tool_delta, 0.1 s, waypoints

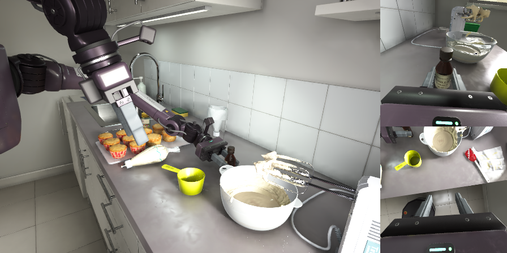R -96 149 386, 33 94 7, 48 -10 -87, 55. L 139 372 681, 61 25 -75, -78 0 -63, 35. Camera 410, 0 33 94, 100 -1 0

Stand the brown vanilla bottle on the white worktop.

R500500501 L498500500500500500523
